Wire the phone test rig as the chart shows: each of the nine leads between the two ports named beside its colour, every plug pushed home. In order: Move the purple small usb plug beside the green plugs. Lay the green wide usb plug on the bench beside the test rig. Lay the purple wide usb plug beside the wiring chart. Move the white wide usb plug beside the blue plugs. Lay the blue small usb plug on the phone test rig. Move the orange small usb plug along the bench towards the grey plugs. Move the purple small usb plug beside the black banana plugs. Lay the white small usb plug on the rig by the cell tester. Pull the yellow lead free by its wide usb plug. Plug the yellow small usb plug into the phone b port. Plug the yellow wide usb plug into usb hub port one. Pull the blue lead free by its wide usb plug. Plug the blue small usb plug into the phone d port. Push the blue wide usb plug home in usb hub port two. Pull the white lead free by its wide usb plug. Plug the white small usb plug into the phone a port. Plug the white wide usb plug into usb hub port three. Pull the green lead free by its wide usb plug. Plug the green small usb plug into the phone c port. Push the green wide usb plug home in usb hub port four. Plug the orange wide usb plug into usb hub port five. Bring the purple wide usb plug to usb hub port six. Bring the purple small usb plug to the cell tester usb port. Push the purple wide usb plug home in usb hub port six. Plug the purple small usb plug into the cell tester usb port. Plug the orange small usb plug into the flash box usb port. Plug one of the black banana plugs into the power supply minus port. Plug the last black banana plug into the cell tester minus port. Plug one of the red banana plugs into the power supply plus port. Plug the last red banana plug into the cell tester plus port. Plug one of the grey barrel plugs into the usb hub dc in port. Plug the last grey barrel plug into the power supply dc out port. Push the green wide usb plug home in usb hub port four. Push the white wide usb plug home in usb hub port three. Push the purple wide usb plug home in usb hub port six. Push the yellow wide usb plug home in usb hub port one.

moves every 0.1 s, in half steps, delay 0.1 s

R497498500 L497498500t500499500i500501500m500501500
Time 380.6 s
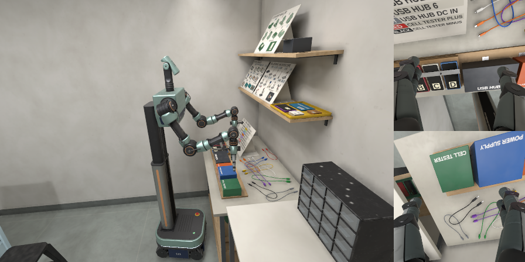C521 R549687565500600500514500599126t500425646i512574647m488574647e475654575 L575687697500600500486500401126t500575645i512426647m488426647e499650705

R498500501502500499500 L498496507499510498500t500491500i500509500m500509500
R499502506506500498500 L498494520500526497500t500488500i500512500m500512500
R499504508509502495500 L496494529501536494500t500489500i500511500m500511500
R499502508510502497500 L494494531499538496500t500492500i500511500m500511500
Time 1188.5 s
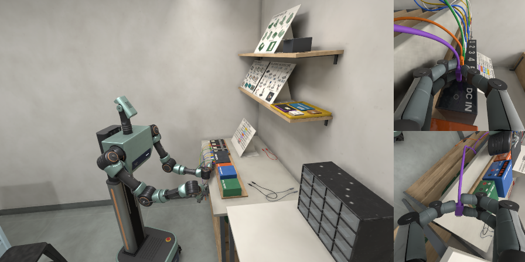C521 R493714523525571567542430559005t500487629i512508630m488511631e407699508 L516733651528517594512402514001t500509645i512492646m488490646e425712621

L500498503500508500500
L500498503503514500500
L501498504503516500500
L501498504502514499500
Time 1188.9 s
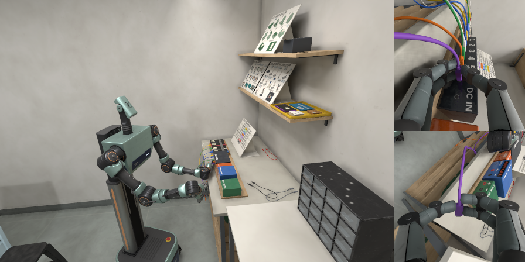C521 R493714523525571567541430559005t500487629i512508630m488511631e407699508 L516733651534516593513402512001t500509645i512493646m488490646e422714622

hold
hold
L503496500500502500500
hold
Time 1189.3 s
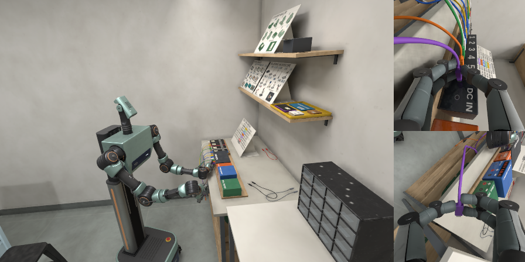C521 R493714523525571567541430559005t500487629i512508630m488511631e407699508 L516734651538516591513402511001t500509645i512493646m488490646e419715624

hold
L500498500t500483491i500513494m500515494
Lt500488494i500509496m500510496
L498496501496500498500t500499499i500499499m500502499
L500496500492498499500t500506500i500493500m500496500
L500496497492488499500t500507501i500492501m500495500
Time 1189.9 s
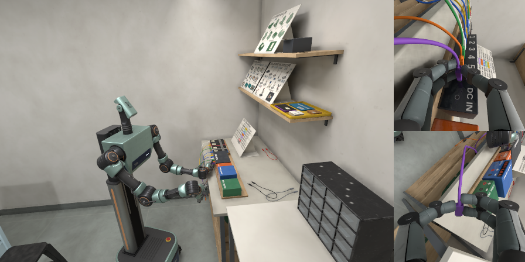C521 R493714523525571567542430559005t500487629i512509630m488511631e407699507 L516734651539516591513402512002t500510645i512492646m488489647e418715624

L502496496495478497500t500507501i500492501m500495500
L502498493497472497500t500503501i500496501m500497500
L502498493497472500500i500499500m500499500
L499496496497482500500i500501500
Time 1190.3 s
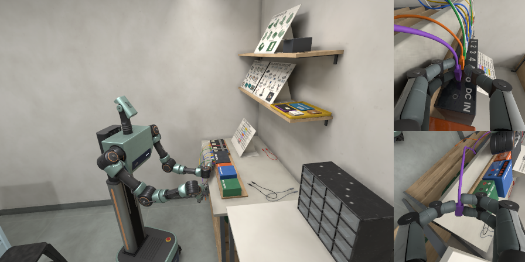C521 R493714523525571566542430559005t500487629i512509630m488511631e407699508 L516733651527520594509402518016t500517646i512484647m488484647e425712621

Lt500499500m500501500
hold
L497498500500500500500
Lt500495500i500504500m500504500
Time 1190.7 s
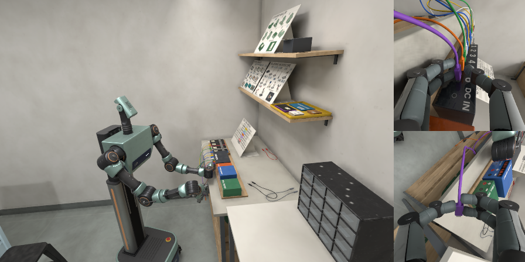C521 R493714523525571566542430559005t500487629i512509630m488511631e407699508 L516733650519521596508402520015t500516646i512485647m488485647e430710620

L499500498503498500500t500494500i500505500m500505500
Lt500494500i500505500m500505500
L496498498506500501500t500494500i500506500m500505500
L497496500507500502500t500498499i500501499m500501499
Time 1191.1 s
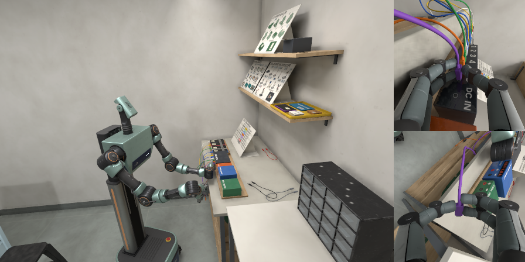C521 R493714523524571567542430559005t500487629i512509630m488511631e407699508 L516734650518520596508402518006t500511646i512488647m488488647e431710619

L497498500t500491496i500507497m500508497
Lt500483491i500513494m500514494
Lt500479489i500517493m500517493
hold
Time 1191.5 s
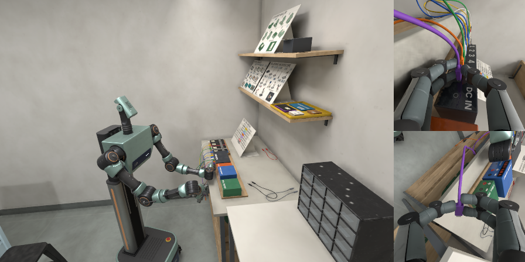C521 R493714523524571566542430559005t500487629i512508630m488511631e407699508 L516733650518517597509402515003t500510646i512490646m488489647e431709619

L498496501501504502500
L500496503500508503500
L498498504498512501500
L499498506500512500500
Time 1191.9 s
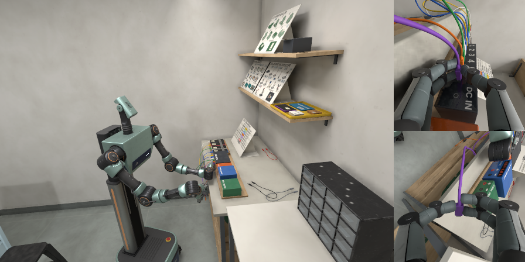C521 R493714523525571567542430559005t500487629i512508630m488511631e407699508 L516733650520517596511402515002t500509645i512491646m488489647e429710619

L501498504500508500500
hold
L501498502
hold
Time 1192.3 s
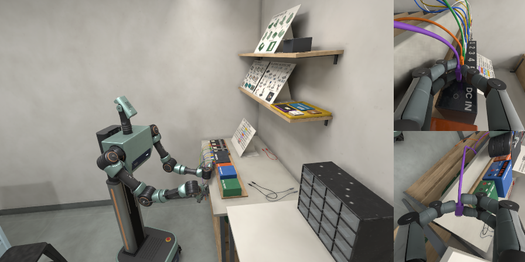C521 R493714523525570567541430559005t500487629i512508630m488511631e407699508 L516733650526517595512402515002t500509645i512491646m488489647e426712621

hold
L500498503
hold
L499498506
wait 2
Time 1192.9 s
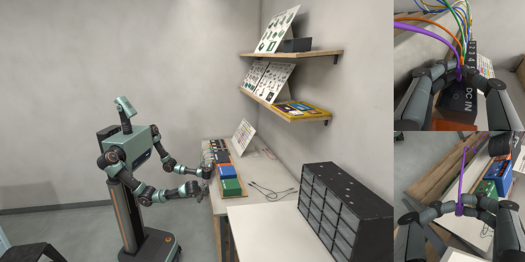C521 R493714523525571567542430559005t500487629i512508630m488511631e407699508 L516733651526517595512402515002t500509645i512491646m488489647e426712621

hold
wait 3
L501498504501502502500
L504498505505504503500
L508498506505504503500
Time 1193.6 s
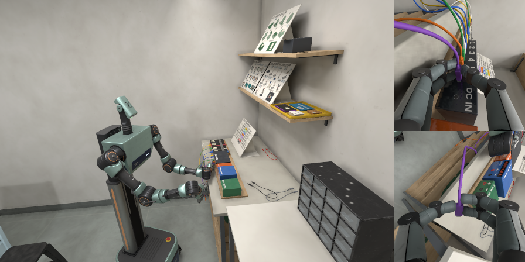C521 R493714523525570567541430559005t500487629i512508630m488511631e407699508 L516733651527517595513402514002t500509645i512491647m488489647e426712621

L512498505
L514496504497502500500
L517496504
L517498504502502499500
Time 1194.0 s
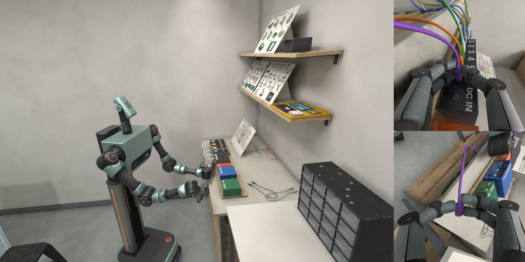C521 R493714523525570567541430558005t500487629i512508630m488511631e407699508 L516733651528516595514402513001t500509645i512490647m488489646e426712621

L517500504507502499500
L514500504
L512498505497500500500
L512498505496500498500
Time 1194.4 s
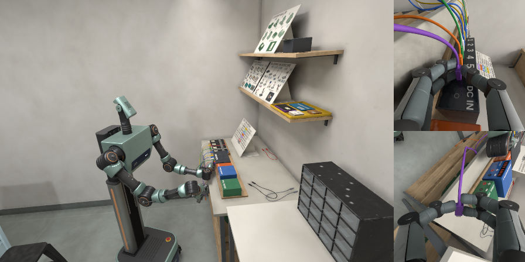C521 R493714523525570567541430558005t500487629i512509630m488511631e407699507 L517733651528514595515402510001t500509645i512491647m488490646e427711621

hold
hold
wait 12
L508498504502500499500
L503498500503500500500
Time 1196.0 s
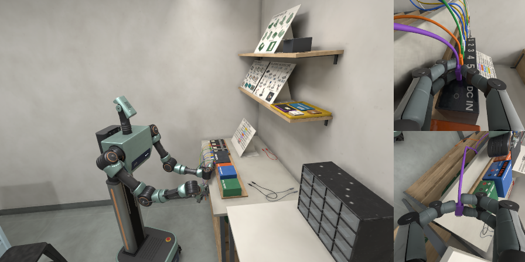C521 R493714523525570567541430558005t500487629i512509630m488511631e407699507 L517733651528515595515402511001t500509645i512491647m488490646e427711621

L497498500
L493498501
L493498501
Lt500483492i500513494m500514494
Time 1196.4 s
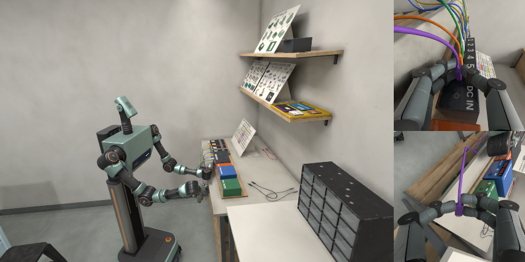C521 R493714523524571566542430559005t500487629i512509630m488511631e407699507 L517733651528514595516402510001t500509645i512491647m488490647e426712621

Lt500481491i500515494m500515494
Lt500481490i500515493m500516493
hold
R497498500499498498500
R498496501 L496498498t500487493i500510495m500511495
R498494501 Lt500500498i500500498m500501498
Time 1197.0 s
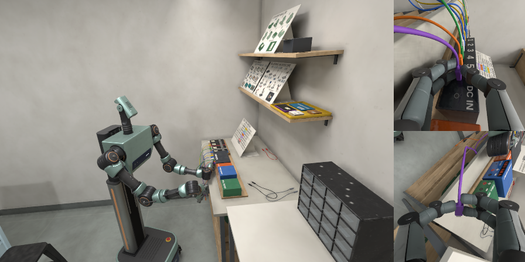C521 R493714523524571566541430559005t500487629i512509630m488511631e407699508 L517733651528514595515402510001t500509645i512491647m488489647e426712621

R500492503499498498500 L497498497494500499500t500508500i500493500m500494500
R501492502 L496496495486500499500t500509500i500492500m500493500
R501492502499498498500 L494492489477500498500t500509501i500493501m500493501
R500492500 L493488482470500499500t500504500i500497500
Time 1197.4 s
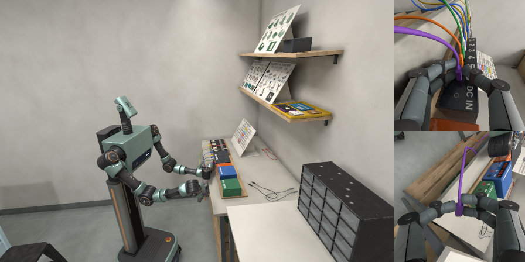C521 R494713524524571566540431560005t500487629i512509630m488511631e408698508 L517733650528518594515402514012t500515645i512486646m488486646e425712621

R500492500499498498500 L491482476465500498500t500501500m500499500
R501492502 L488474473465500498500t500499500
R500494503499498498500 L483456480474500500500m500501500
R500494503 L482438484484500500500
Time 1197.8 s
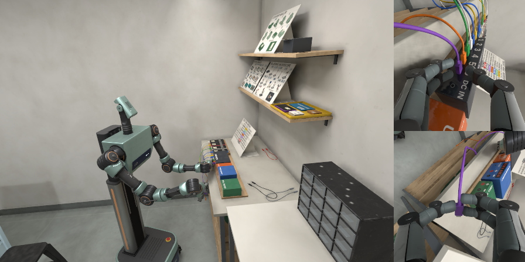C521 R494712524524571566539431561005t500487629i512509630m488511631e409697508 L515730646529539587514408537019t500519645i512483646m488482647e423713621

R501492502499498498500 L488428476487502497500
R501492502 L498424460482502494500
R500494500499498498500 L511424439475506492500
R500494500 L523430424470510489500
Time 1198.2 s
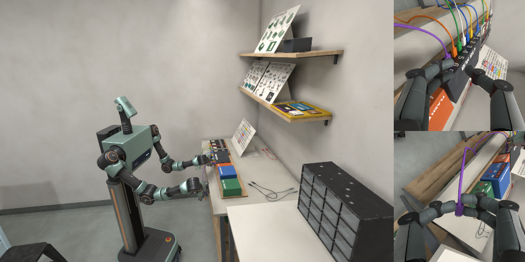C521 R495711524524572566537431562005t500487629i512509630m488511631e410697508 L513717640531550581513413548018t500518645i512483646m488483647e424712618

R500492500499498498500 L534438419469514487500
R500492503 L543446420470516486500
R500492503499498498500 L553456420470518486500
R500492503 L559462417470520486500
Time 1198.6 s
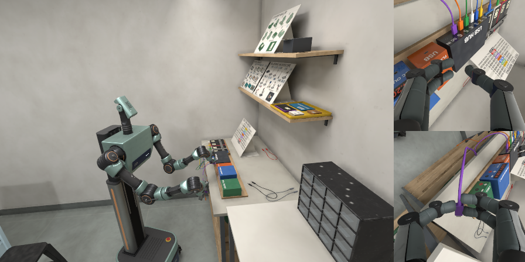C521 R495710524523572565536431563005t500487629i512509630m488511631e410696508 L521704623542563565512425565018t500518645i512483646m488483647e431707608

R501492502500498500500 L558466420471520490500
R501494502500496500500 L552464425472520492500
L533474452482514494500
L509490482492506496500
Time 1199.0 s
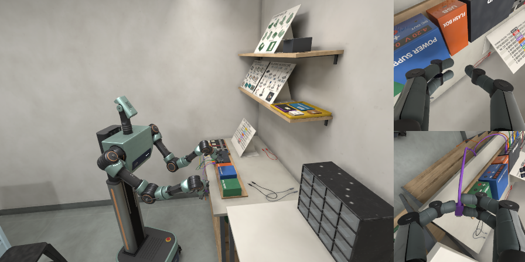C521 R496709524522572565535431564005t500487629i512509630m488511631e412695508 L533697606555571544516439577018t500518645i512483646m488483647e439700602

R496496501
L497498503
hold
hold
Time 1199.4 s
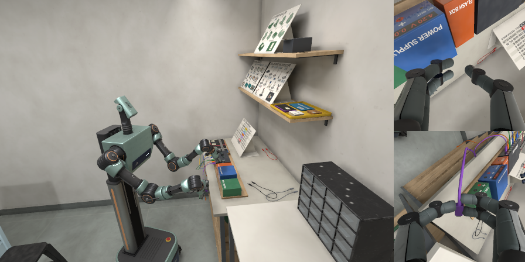C521 R496709525522572566534431564005t500487629i512509630m488511631e412695508 L535696603557571540517441579018t500518645i512483646m488483647e440700602

hold
hold
L497498503
hold
R498498501
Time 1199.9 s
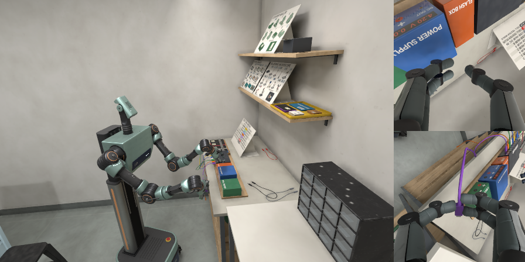C521 R496709525522572566534431564005t500487629i512509630m488511631e412695508 L535696603557571540518441579018t500518645i512483646m488483647e440700602

hold
B499502504
L497498500 B496510515
B492520532
B489530548
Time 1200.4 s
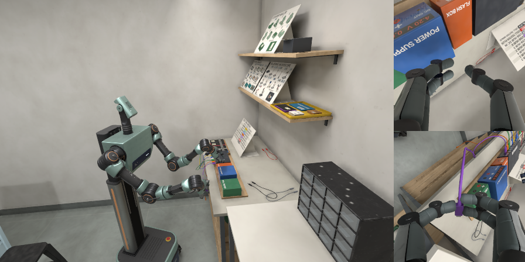C521 R497709527521572566533431564005t500487629i512509630m488511631e413695511 L534696607556571542516441579018t500518645i512483646m488483647e439700605

R499496514497500500500 B485537560
B482542568
B481544571
B483541568
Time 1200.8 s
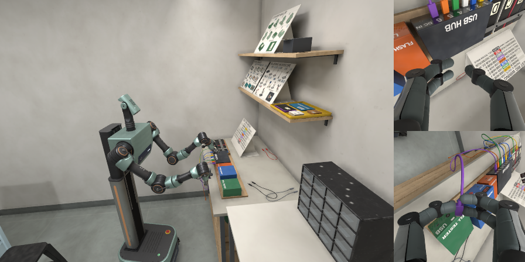C521 R502709567510572568522432569005t500487629i512509630m488511631e422695536 L527697652549572550503441581018t500518645i512483646m488483647e433700633

R496498495 B485538562
B487530551
B491521535
B496511519
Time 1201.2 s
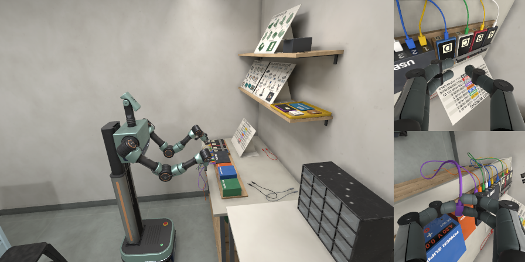C521 R500709611498573568509432573005t500487629i512509630m488511631e427695565 L509697698540572557489442581018t500518645i512483646m488483647e421700662

hold
hold
hold
hold
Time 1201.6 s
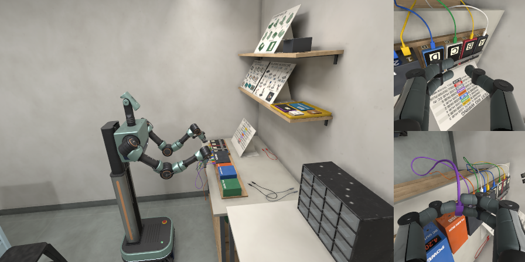C521 R499709617495573569507432573005t500487629i512509630m488511631e428695570 L505696705537571559486441580018t500518645i512483646m488483647e418700667

hold
hold
hold
hold
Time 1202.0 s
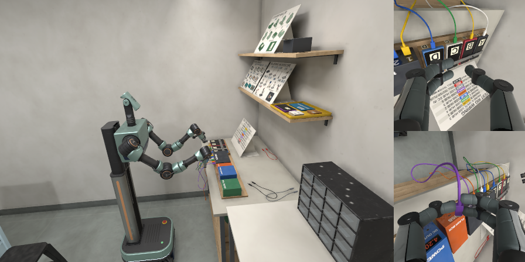C521 R499709617495573569507432573005t500487629i512509630m488511631e428695570 L505696705538572559486442580018t500518645i512483646m488483647e418700667

hold
hold
hold
hold
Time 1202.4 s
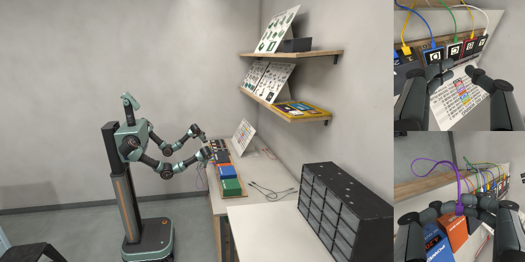C521 R499709617495573569507432573005t500487629i512509630m488511631e428695570 L505696705537571559486441580018t500518645i512483646m488483647e418700667

hold
hold
hold
hold
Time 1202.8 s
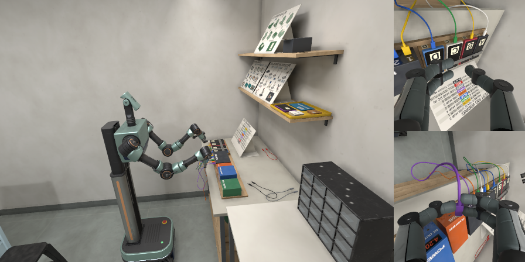C521 R499709617495573569507432573005t500487629i512509630m488511631e428695570 L505696705537571559486441580018t500518645i512483646m488483647e418700667

hold
hold
R509516464488500492500
R522534427476500484500
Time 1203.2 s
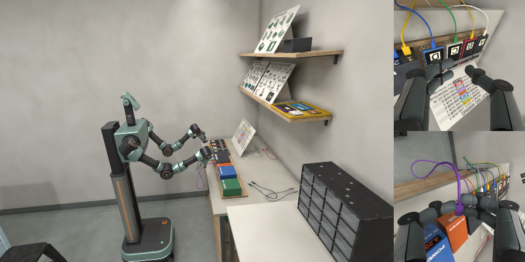C521 R499709617495573569507432573005t500487629i512509630m488511631e428695570 L505696705537571559486441580018t500518645i512483646m488483647e418700667

R525540409469500482500
R523538406467498483500
R519534404467498483500
R519530404466498484500
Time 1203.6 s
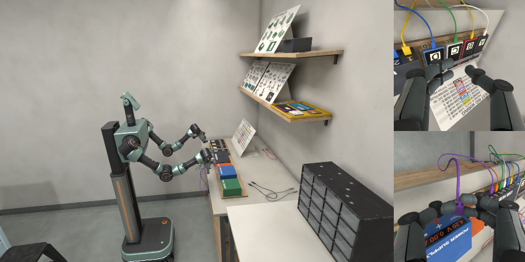C521 R505717600504585553499447585005t500487629i512509630m488511631e428696564 L505696705537571559486441580018t500518645i512483646m488483647e418700667

R516526401464496485500
R512520402467496488500
R509518399465496490500
R506514398464494491500
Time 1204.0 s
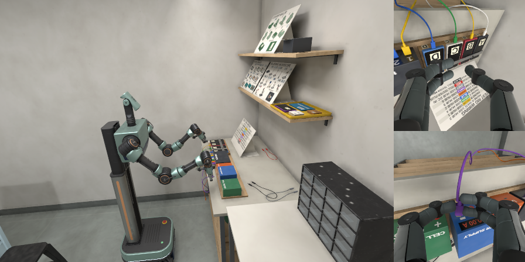C521 R509723578513594531492469595005t500487629i512509630m488511631e427697557 L505696705537571559486441580018t500518645i512483646m488483647e418700667

R504508398465494493500
R502508402466494494500
R505518428473496496500
R509532461485498497500
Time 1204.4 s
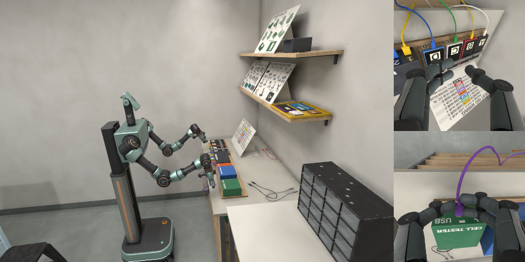C521 R510726556517598508487494599005t500487629i512509630m488511631e426698550 L505696705537571559486441580018t500518645i512483646m488483647e418700667

R513542484
R513544497
R507528502
R501510502
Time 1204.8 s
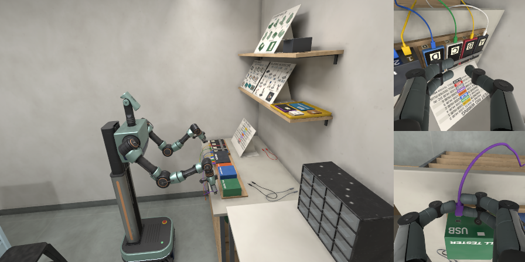C521 R513735551518598502486501599005t500487629i512509630m488511631e426698549 L505696705537571559486441580018t500518645i512483646m488483647e418700667

hold
hold
hold
hold
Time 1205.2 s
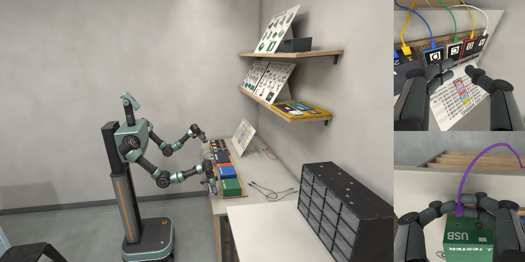C521 R514736551518598502486501599005t500487629i512509630m488511631e426698550 L505696705537571559486441580018t500518645i512483646m488483647e418700667

R498496501
hold
hold
hold
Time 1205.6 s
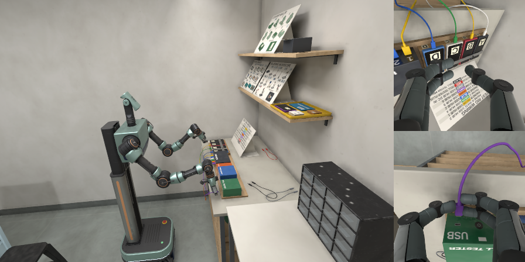C521 R514736551518598502486501599005t500487629i512509630m488511631e426698550 L505696705537571559486441580018t500518645i512483646m488483647e418700667

hold
R508498501
R520500502
R527500501500498500500
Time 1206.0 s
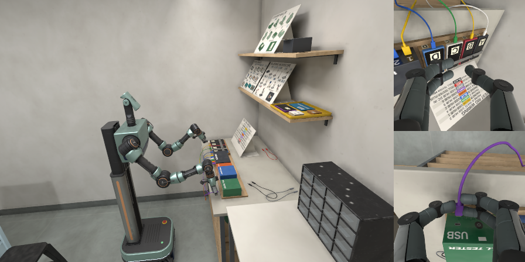C521 R514736551518598502486501599005t500487629i512509630m488511631e426698550 L505696705537571559486441580018t500518645i512483646m488483647e418700667

R521502501
R513500500
R503498500500500500500
hold
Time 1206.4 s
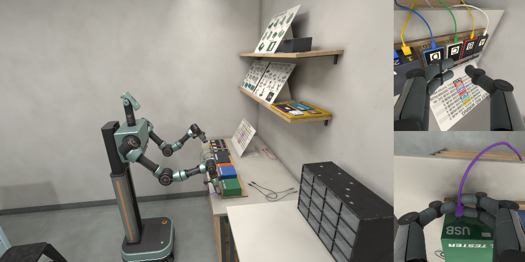C521 R519737551518598502485501599005t500487629i512509630m488511631e430694550 L506696705537571559486441580018t500518645i512483646m488483647e418700667

hold
hold
hold
R500498500
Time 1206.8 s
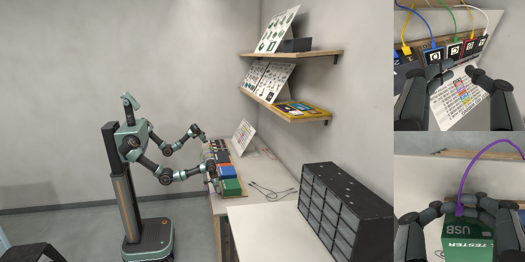C521 R519737551518598502485501599005t500487629i512509630m488511631e430694550 L505696705537571559486441580018t500518645i512483646m488483647e418700667

R503498500
R506498501
R506498501
R506498501
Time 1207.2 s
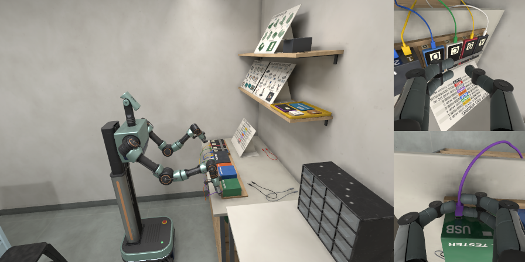C521 R520737551517598502485501599005t500487629i512509630m488511631e431693551 L505696705537571559486441580018t500518645i512483646m488483647e418700667

R506498501
R506496501
R508494501
R511494501504500499500
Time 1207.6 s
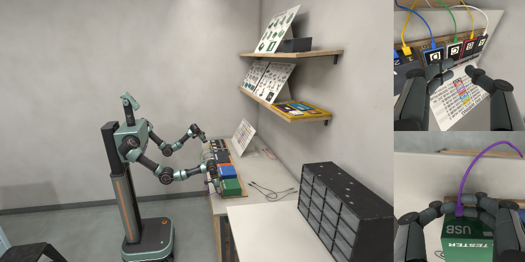C521 R520737551517598502486501599005t500487629i512509630m488511630e432692551 L505696705538571559486441580018t500518645i512483646m488483647e418700667

R514494501507502499500
R518494500497500497500
R521494501486500496500
R520494502486500499500
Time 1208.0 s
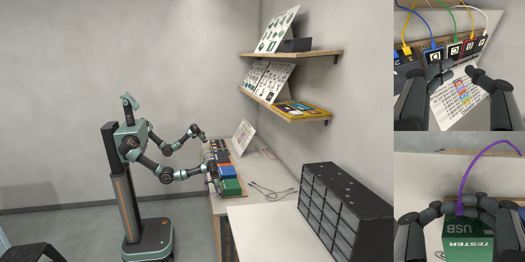C521 R521737551517598503486499599005t500488629i512509630m488511630e433691550 L505696705538571559486441580018t500518645i512483646m488483647e418700667

hold
hold
hold
hold
